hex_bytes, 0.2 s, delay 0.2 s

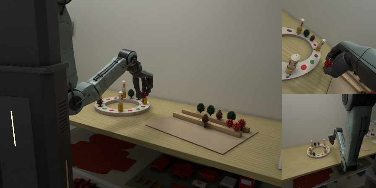R 13 381 1399, 9 99 13, 54 -16 83, 26, tips 19 34 148, 30 78 149, 8 79 150, -13 52 68. Base. Camera 506, 0 26 96, 100 -1 0

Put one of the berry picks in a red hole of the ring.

9017D088C7F0821770E80800800800800800800800800800800800800800800800
